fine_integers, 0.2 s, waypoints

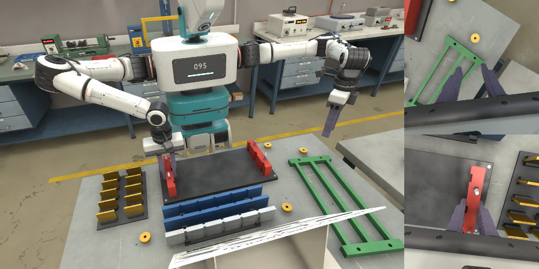R 353 -182 868, 0 0 -100, 1 -100 0, 26. L 408 410 981, -1 0 -100, -59 81 0, 46. Base. Camera 951 -176 1464, -79 17 -59, 24 97 -4
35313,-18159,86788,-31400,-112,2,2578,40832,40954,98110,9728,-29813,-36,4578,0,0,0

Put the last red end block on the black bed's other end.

35319,-18173,86192,-31435,-126,103,4579,40826,40966,98151,9730,-29817,-26,4578,-2,3,1
